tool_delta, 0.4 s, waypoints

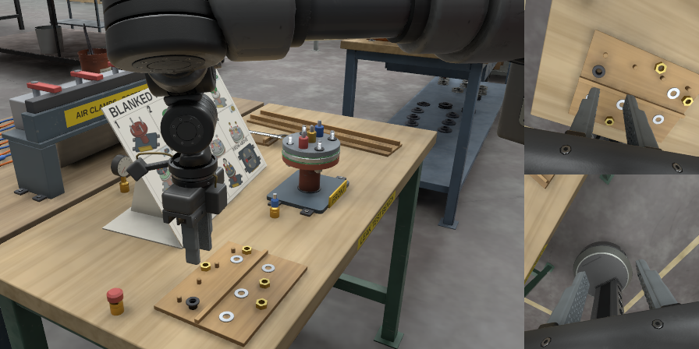R 553 223 1174, 0 100 0, 94 0 35, 57. L -98 435 655, 0 100 0, 35 0 94, 30. Base. Camera 541, 0 42 91, 100 0 0

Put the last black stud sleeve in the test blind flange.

R500500500500500500500 L505477549500500500500 B500500500
